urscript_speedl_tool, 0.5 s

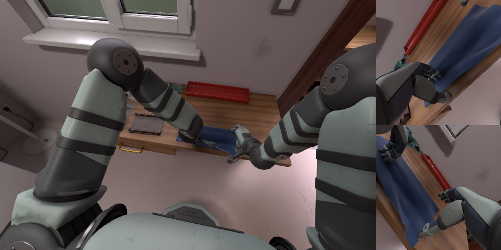R 207 557 306, -1 96 27, -3 -27 96, 81, tips 13 -11 103, 18 89 104, 3 89 106, -11 90 102. L 29 588 318, -2 99 -13, -17 -13 -98, 42, tips 13 -12 105, 18 -66 105, 3 -67 105, -11 -67 102. Base. Head 10 55. Camera 1410, 0 82 57, 100 0 0

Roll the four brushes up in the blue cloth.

speedl(in_tool([0.000, 0.000, 0.000, 0.00, 0.00, 0.00]), a=5) # right
rq_move(0) # right
set_thumb([0.000, 0.000, 0.000]) # right
set_index([0.000, 0.000, 0.000]) # right
set_middle([0.000, 0.000, 0.000]) # right
set_ring([0.000, 0.000, 0.000]) # right
speedl(in_tool([0.001, -0.001, 0.007, 0.00, 0.00, 0.00]), a=5) # left
rq_move(124) # left
set_thumb([0.000, 0.000, 0.000]) # left
set_index([0.000, 0.000, 0.000]) # left
set_middle([0.000, 0.000, 0.000]) # left
set_ring([0.000, 0.000, 0.000]) # left
set_base([0.000, 0.000, 0.000])
set_head([0.00, 0.00])
